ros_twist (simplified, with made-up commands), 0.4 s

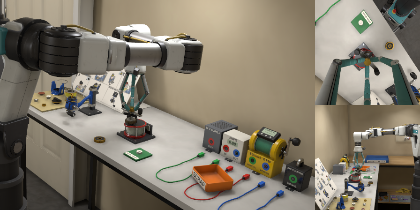R 581 -71 135, 0 0 -100, -12 99 0, 19, tips 0 -16 198, 13 9 199, -14 7 199. Base. Camera -752 -937 715, 82 46 -33, 52 -85 9

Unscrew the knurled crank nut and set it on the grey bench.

twist: {linear: {x: -0.001, y: -0.002, z: 0.000}, angular: {x: 0.00, y: -0.01, z: 1.97}}
gripper: {position: 0.004}
thumb: {thumb_x: 0.000, thumb_y: 0.000, thumb_z: 0.000}
index: {index_x: 0.003, index_y: 0.000, index_z: -0.001}
middle: {middle_x: 0.003, middle_y: 0.002, middle_z: 0.000}
cmd_vel: {linear: {x: 0.000, y: 0.000}, angular: {z: 0.000}}
